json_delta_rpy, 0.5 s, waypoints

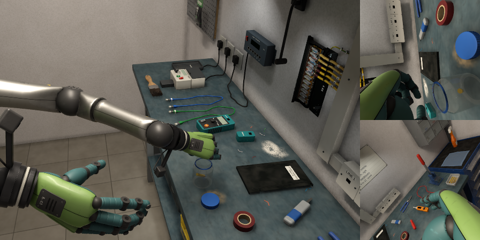R 532 -242 384, 70 60 -39, 58 -79 -17, 96, tips 15 -12 123, 21 106 124, 4 106 125, -13 107 122, -28 104 102. L 796 141 116, 38 66 -65, -87 50 0, 5, tips 17 -33 106, 18 -62 108, 7 -44 74, -10 -40 66, -21 -39 60. Camera 554 -650 784, 16 82 -55, 99 -17 3

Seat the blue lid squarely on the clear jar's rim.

{"right": {"position": {"x": 68.9, "y": 83.5, "z": -113.8}, "rotation": {"roll": -1.5, "pitch": -6.8, "yaw": 9.2}}, "left": {"position": {"x": -3.7, "y": -74.1, "z": 38.4}, "rotation": {"roll": -22.6, "pitch": 10.2, "yaw": 6.6}, "thumb": {"thumb_x": -0.1, "thumb_y": -0.1, "thumb_z": 0.0}, "index": {"index_x": 0.0, "index_y": 0.7, "index_z": -0.1}, "middle": {"middle_x": 0.0, "middle_y": -0.1, "middle_z": -0.7}, "ring": {"ring_x": 0.0, "ring_y": -0.1, "ring_z": 0.0}, "little": {"little_x": 0.3, "little_y": 0.1, "little_z": 0.1}}}
